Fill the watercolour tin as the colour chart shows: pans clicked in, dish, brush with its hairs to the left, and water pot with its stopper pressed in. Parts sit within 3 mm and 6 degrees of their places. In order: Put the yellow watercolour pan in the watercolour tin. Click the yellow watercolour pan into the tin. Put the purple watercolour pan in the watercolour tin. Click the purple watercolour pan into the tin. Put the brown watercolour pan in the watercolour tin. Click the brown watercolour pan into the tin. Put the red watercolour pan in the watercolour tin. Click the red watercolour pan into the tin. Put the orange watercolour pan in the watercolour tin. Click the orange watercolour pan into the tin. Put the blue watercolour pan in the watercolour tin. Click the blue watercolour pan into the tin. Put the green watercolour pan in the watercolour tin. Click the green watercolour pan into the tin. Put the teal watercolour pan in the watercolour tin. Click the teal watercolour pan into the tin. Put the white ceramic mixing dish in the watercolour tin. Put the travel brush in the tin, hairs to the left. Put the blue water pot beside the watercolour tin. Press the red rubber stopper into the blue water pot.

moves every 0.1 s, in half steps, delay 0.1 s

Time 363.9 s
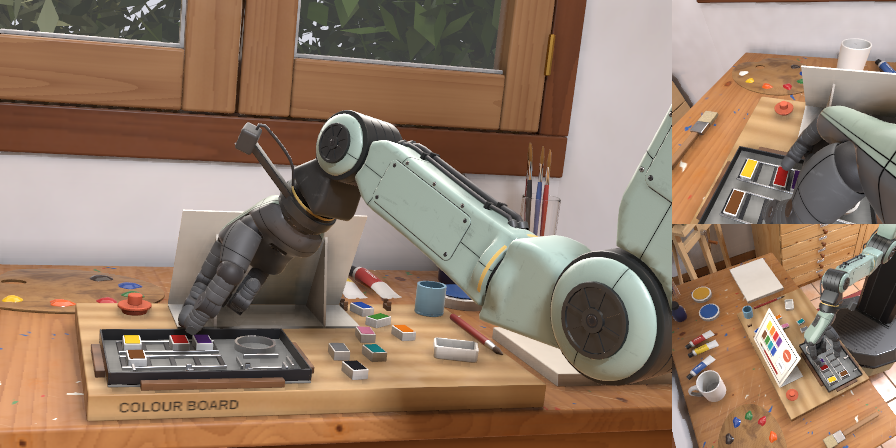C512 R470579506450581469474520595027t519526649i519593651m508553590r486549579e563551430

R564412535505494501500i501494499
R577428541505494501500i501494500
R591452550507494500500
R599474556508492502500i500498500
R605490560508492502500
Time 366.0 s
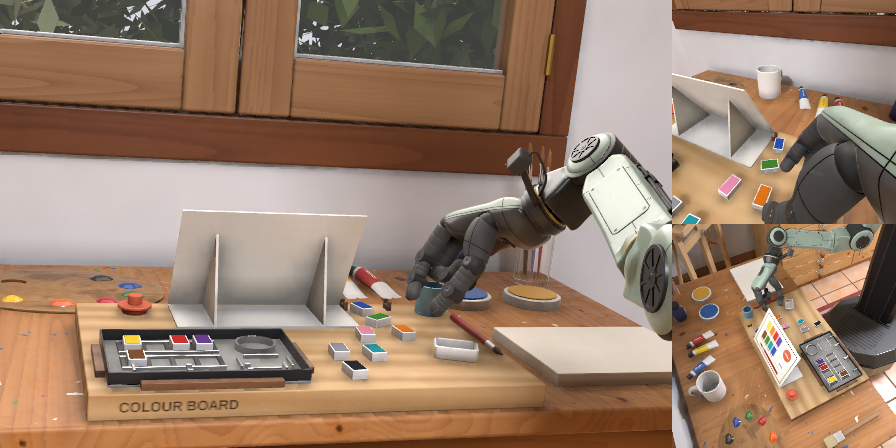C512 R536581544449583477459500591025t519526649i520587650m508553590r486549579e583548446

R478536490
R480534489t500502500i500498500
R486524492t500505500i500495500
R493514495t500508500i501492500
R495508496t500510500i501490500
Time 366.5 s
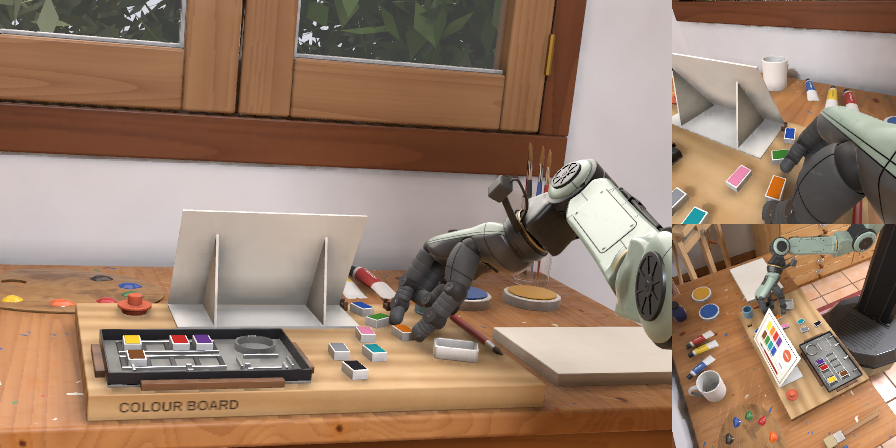C512 R532589542449583477459501591023t519527649i520585650m508553590r486549579e582549444

Rt500502499i500497499
R496506498t501509498i501493498m500500498r500500498
Rt501514497i502488497m500499496r500500496
Rt501517496i502486497
Ri502488497m500500496r500500497
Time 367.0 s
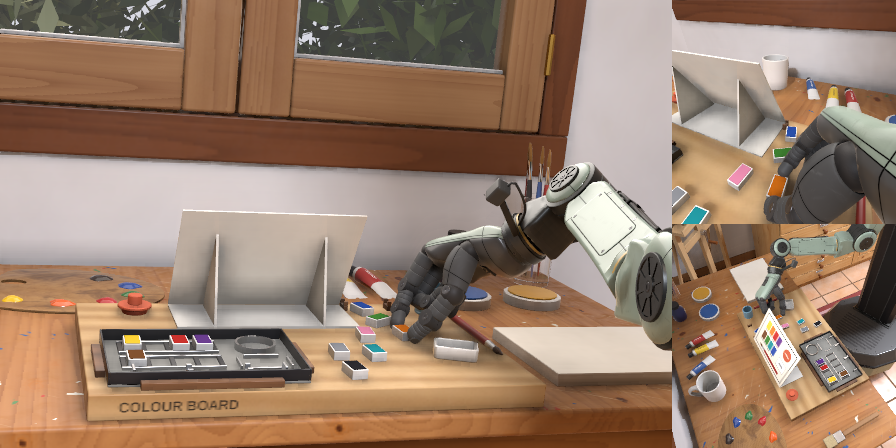C512 R531589542449583477459501591014t520532649i521577649m508553588r486549577e582549444

R496500498t501517496i502487497m500500496r500500497
R491480496m500500496r500500497
R482454492503502501500t501514497i501489497m500500496r500501497
R469426483t501508498i501492498m500500496r500501497
R457406476500502500500t501509498i501490497m500500496r500501497
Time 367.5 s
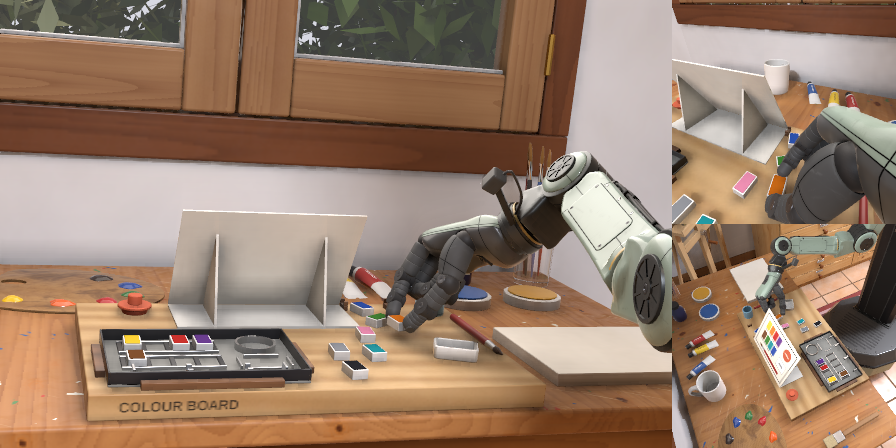C512 R529584542449583478460500592012t520534649i521578650m508552582r486549572e581549443

R446398473499502498500t501511497i501489497m500500497r500501497
R436402470500504500500t501513497i501488497m500501497r500501497
R424416463498504501500t501515496i502486496r500501498
R411434457498502501500t502515496m500501499r500501499
R399458452498502501500
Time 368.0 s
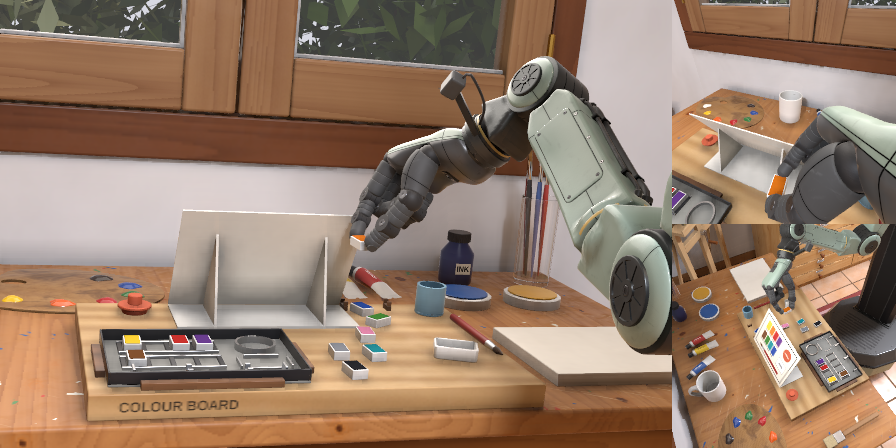C512 R513558534449584480463500593012t519534649i520577650m508553576r486551568e575549442

R392482449498504501500
R390504448501504502500
R392522449501504502500
R402546453500504500500
R413570457500504500500
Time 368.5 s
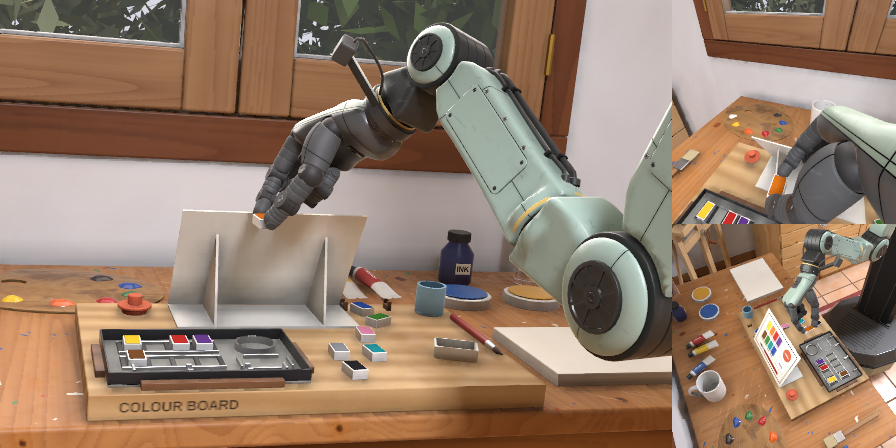C512 R481555519448583481467501594012t519534649i521577650m508554576r486551568e564550436

R426588464501504502500
R442594471501504502500
R455586477
R466572480501502502500
R476556486
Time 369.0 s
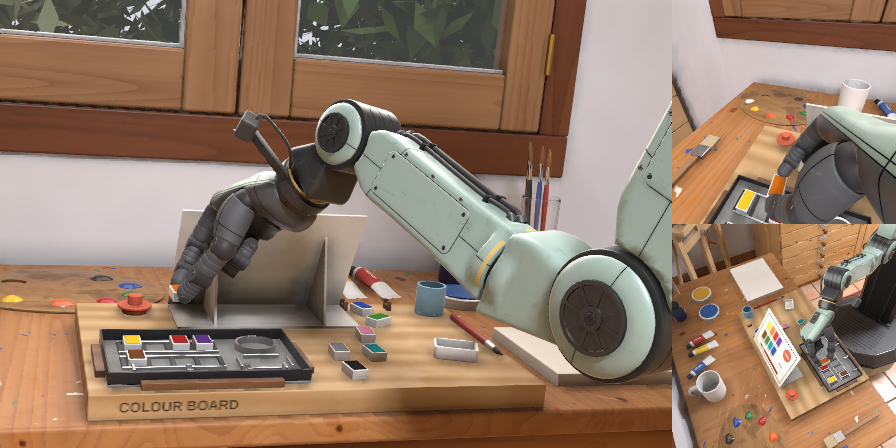C512 R464576511448583482469501595012t519534649i521577650m508554576r486551568e562551430

R483540491500502500500
R491522496
Rt502513497i502488496
Rt501508498i501492498m500501499
Rt501506499i501494499m500501500
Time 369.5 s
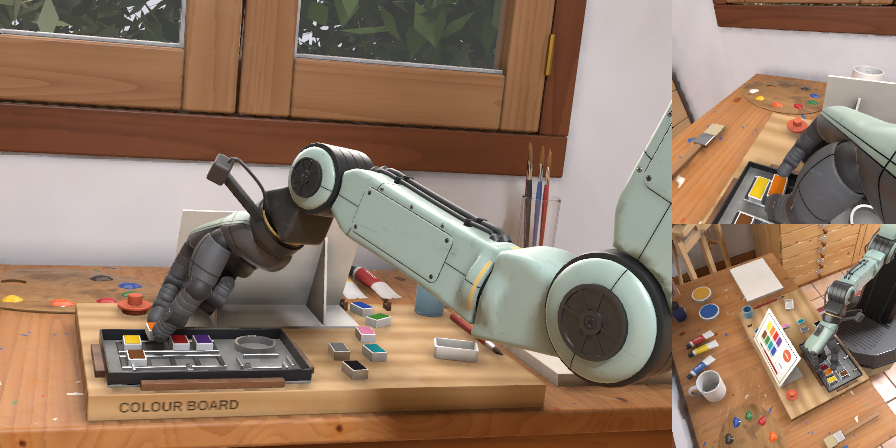C512 R460585509447583483470501595012t520534649i521577650m508554576r486551568e561551429

hold
R501508497500504500500i501493498m500500501
R500512496500506500500
R500514496
R499514498t501506499i501495499
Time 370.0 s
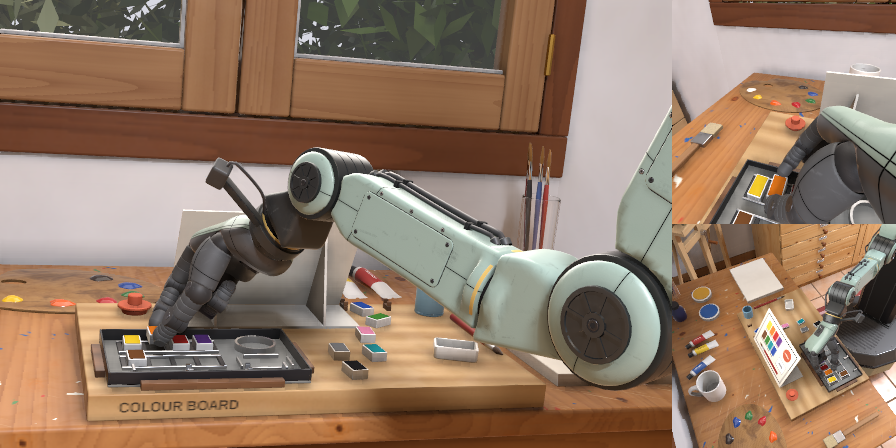C512 R460586509447583484473501596014t520533649i521578650m508554576r486551568e561551428

R499512498t500502500i500499500
R499508498t500499500i500501500
hold
Rt500499500i500501500
Ri499502500
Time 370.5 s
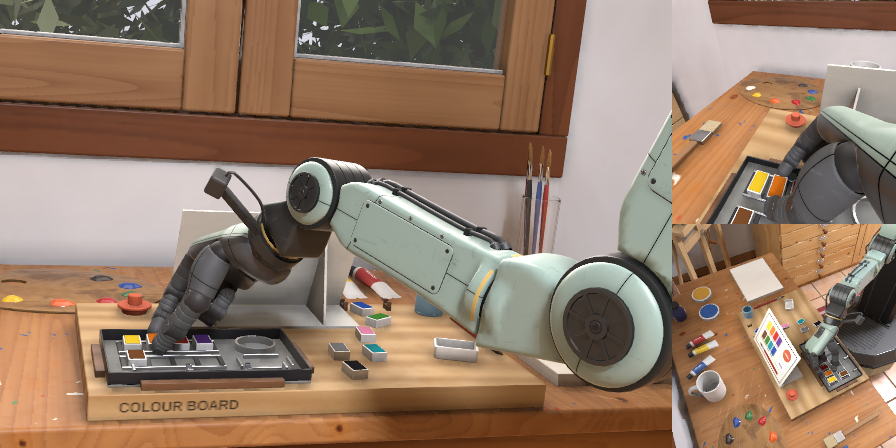C512 R460588509447583484473501596016t519531649i521578650m508554576r486551568e562552428

R500500500t500498499i499504500
R501494497t500497499
R501486497t500497500i499505501
R500482493495500499500t501499500
R503480489486500496500i500501500m500499505r500498505
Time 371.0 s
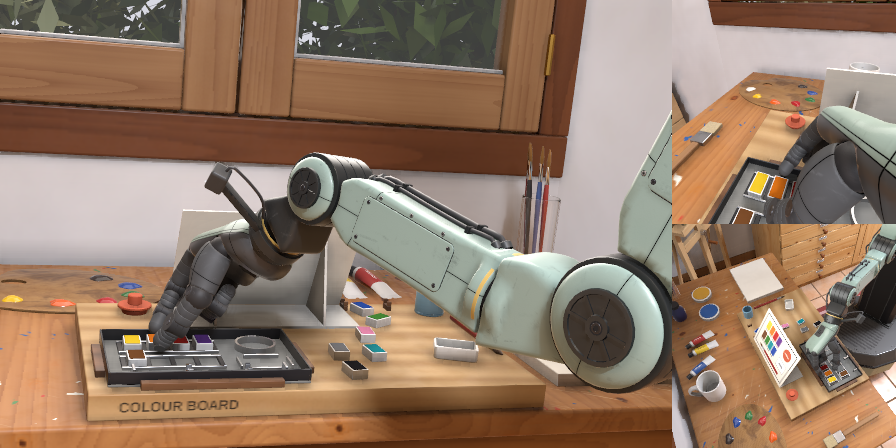C512 R461586509447583484473501596020t519529648i520582650m508554576r486551568e562552427

R504484484475500493500t500501500i500499500m500498509r500499506
R504490479470500492500t500501500m500498509r500499506
R502496483480500493500m500498505r500499507
R500500488m500500503
R500504493m499500503r500499504
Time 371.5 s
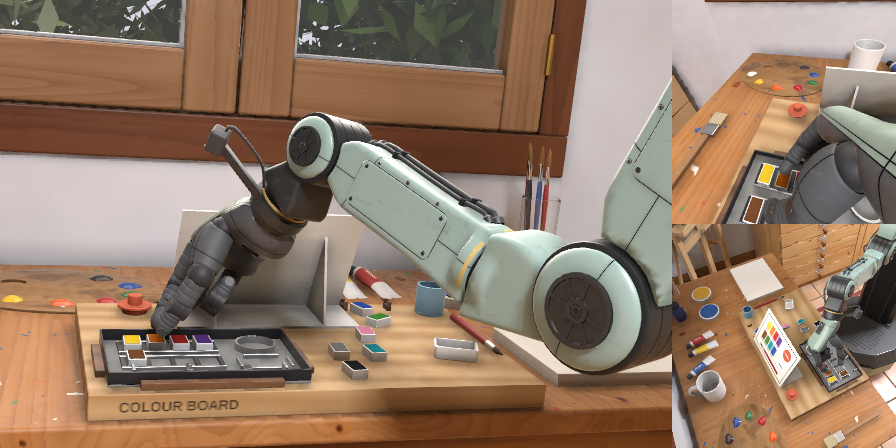C512 R462582504451581469474521594019t520529649i520583650m508552586r486550575e559550431

hold
Rm500501502r500500501
hold
R500502500m500501501
R502506499
R501512497
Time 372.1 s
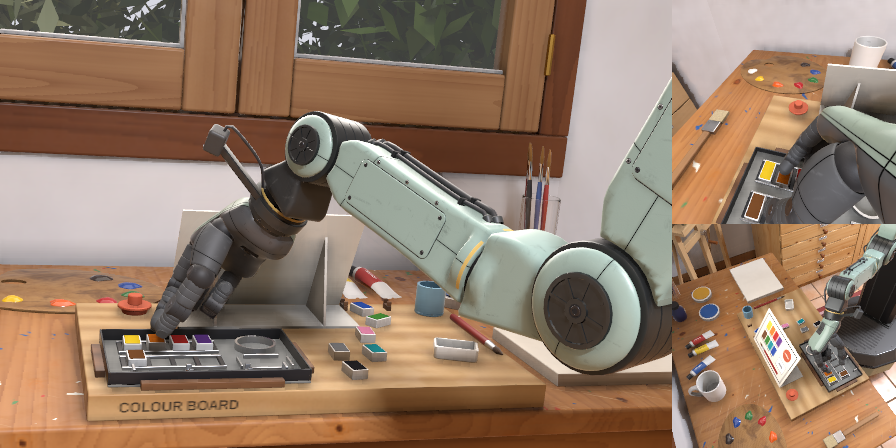C512 R462582503451581468474521594019t520529649i520583650m508552589r486549579e559550431

R499516498
R499518498
R501520497
R500524496
Ri499503500
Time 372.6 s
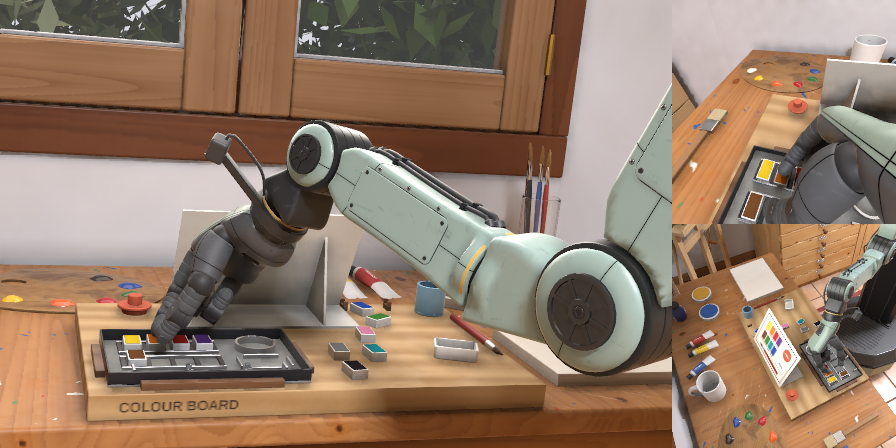C512 R462584504451581469474520594017t520529649i521580650m508552589r486549579e559550431

Ri499505501
Ri498505501
R500520493i498506501
R500516493t499501500i498504501
R502494496t500504499i499500500m500500499
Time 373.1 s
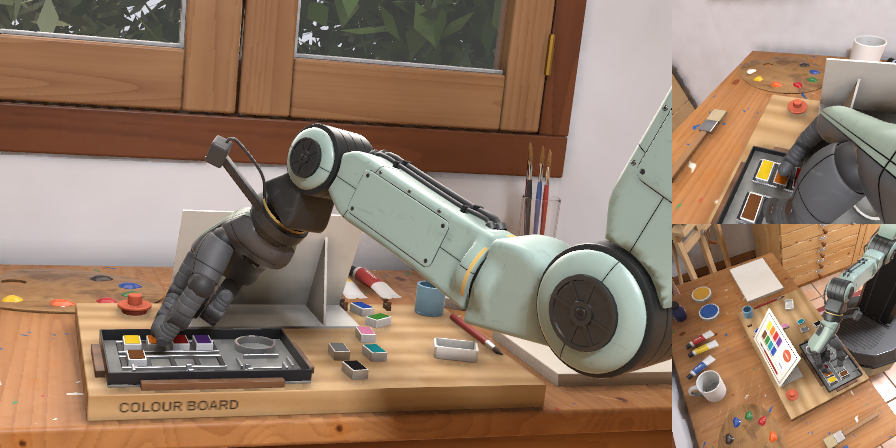C512 R462585504450581470474519595017t520529649i521579649m508553589r486549579e559550431

R508464502499504498500t500508499i500495500m500500496r500500497
R519426517501514502500t500500501i500501500m500500501r500500501
R533404525503522501500t500498501m500500502
R540398530504528500500
R543398531504532500500t500498500
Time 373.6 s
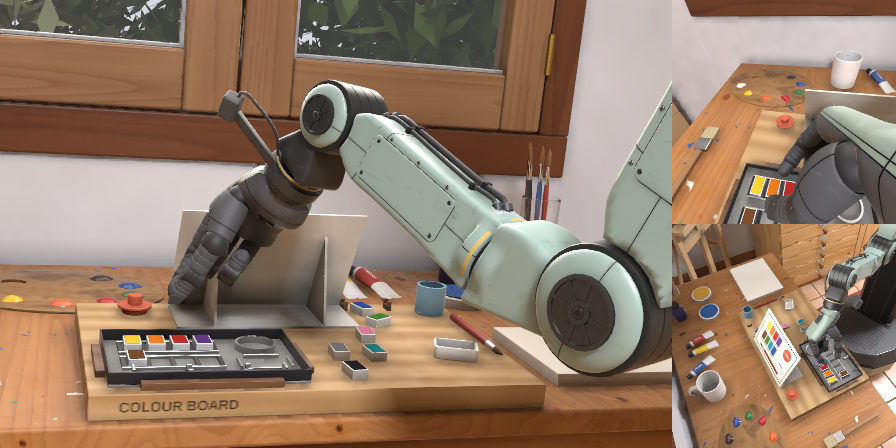C512 R466571507448582475483518597015t519532649i520581650m508552589r486549579e559550431

R547406538504534500500
R555416544505536501500
R568434555507538500500
R578456564506540499500
R582478571506542499500
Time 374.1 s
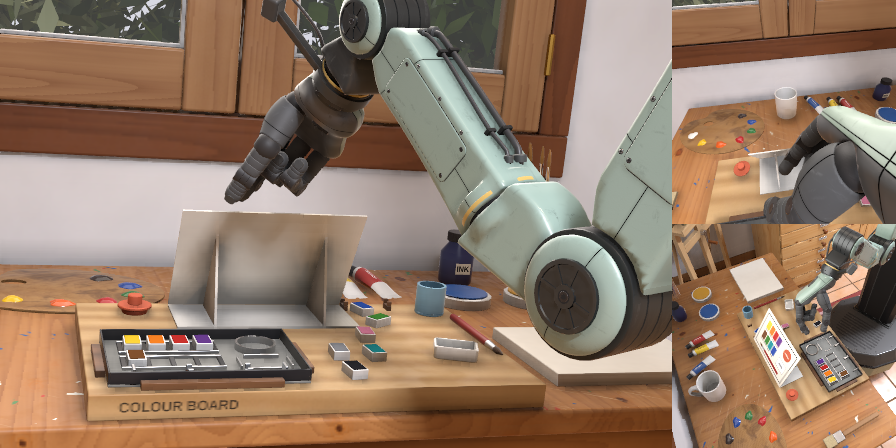C512 R484545522442582502520513597018t519530649i520582650m508553590r486549580e558548437

R583496572508542498500
R582516571507542496500
R580536567507542496500
R571560561507542496500
R559578551507540496500
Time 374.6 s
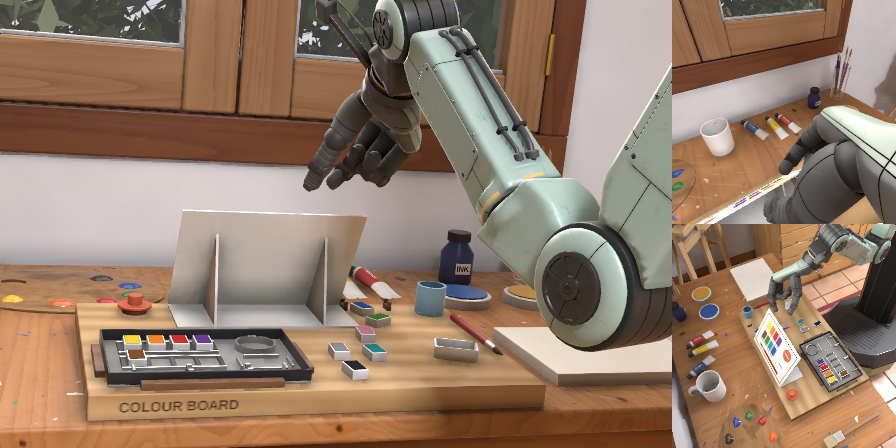C512 R504547541448582525553507584018t519530649i520582650m508553590r486549580e561548439

R550592543507536496500
R540598534507534496500
R534590527507528496500
R527578524504522495500
R522562518502516496500
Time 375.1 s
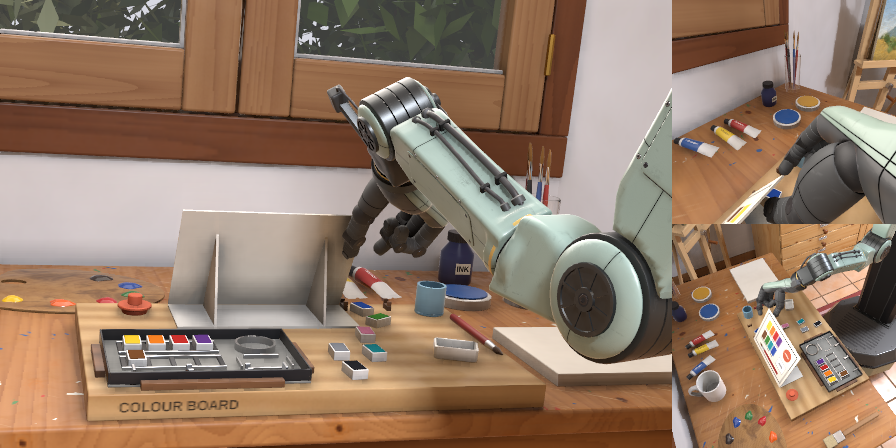C512 R518570554462581544577502564018t519530649i520582650m508553590r486549580e563549436

R517546513502510499500
R508526507502506499500
hold
hold
hold
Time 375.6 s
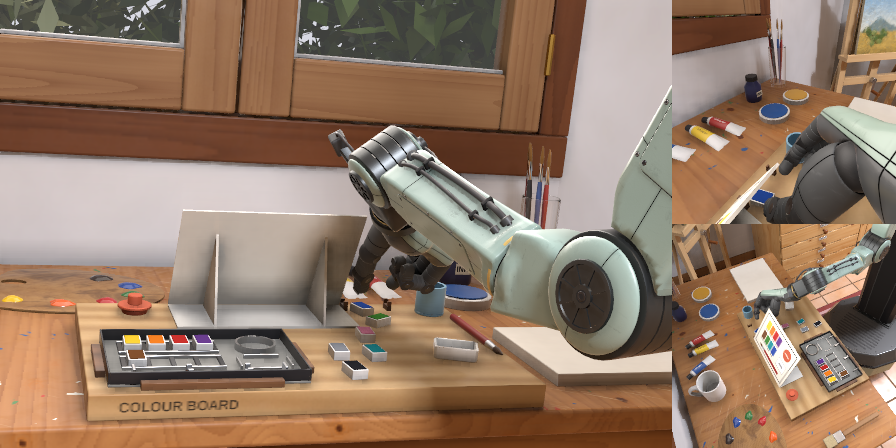C512 R522580558467581548582500557018t519530649i520582650m508553590r486549580e563549437

hold
R492518507500502500500
R486534515
R485538518500502500500
R487532517t500503500i500499500
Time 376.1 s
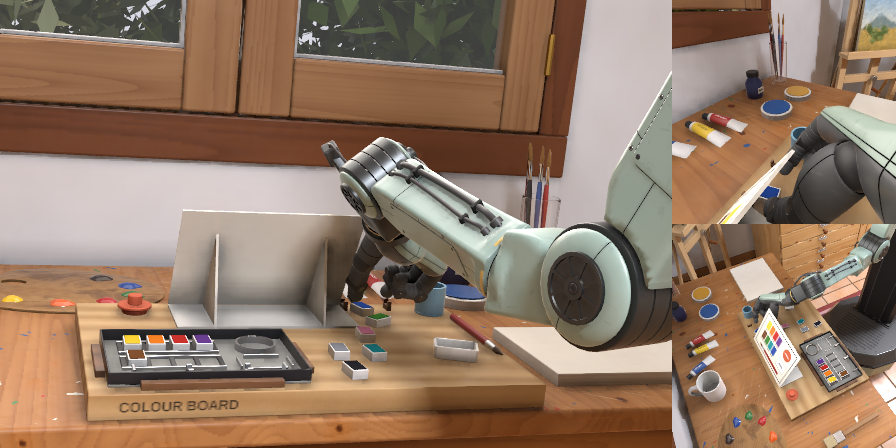C512 R520585560468581548583500556018t519530649i520582650m508553590r486549580e562548439

R490520510t500506500i500496500
R495512503t500509500i501493501
R498510501t500505500i501490501
Rt500505500i500495500
R498506501t499505500i500495500
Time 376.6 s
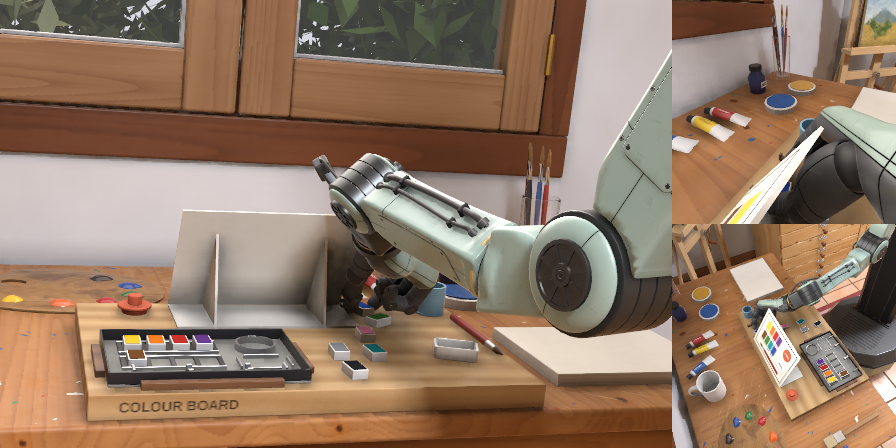C512 R518589562467581548583500556007t520537649i521574651m508553590r486549580e560546442

Rt500503499i501495499
R500506500t501508497i502489497m500500497r500500498
Rt502513496i503484495m500499496r500500496
Rt501510497i501490497m500500498r500500498
Rt500504500i500498500m500500501r500500501
